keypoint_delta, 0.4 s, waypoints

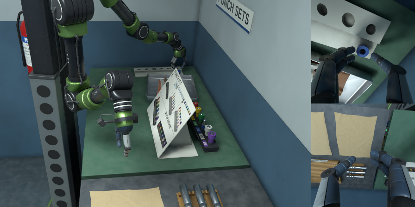R -78 699 843, 0 100 0, -29 0 96, 34, tips 0 -26 146, 12 25 147, -12 25 147. L 202 929 2008, 0 100 0, 91 0 41, 37, tips 0 27 145, 12 -26 146, -12 -27 147. Base. Camera 1798, 2 52 85, 100 -4 0

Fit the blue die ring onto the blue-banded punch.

R500500500501500496499500504t500500500i500500500m500500500 L500522500497500499505500502t500500500i500500500m500500500 B500500500
